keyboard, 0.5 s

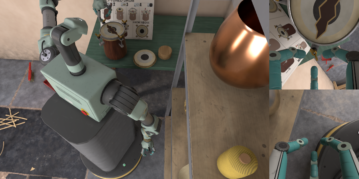R 36 1506 352, 2 91 -42, -94 15 30, 36, tips 0 -26 146, 22 13 147, -22 13 147. L -258 822 1105, 0 100 0, -13 0 -99, 43, tips 0 30 133, 26 -15 132, -26 -15 132. Base. Camera 1839, -4 85 53, 100 4 0

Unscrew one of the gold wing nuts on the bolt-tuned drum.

L> f26 e1 x29 thumb 0 -15 0 index -15 8 0 middle 14 8 0
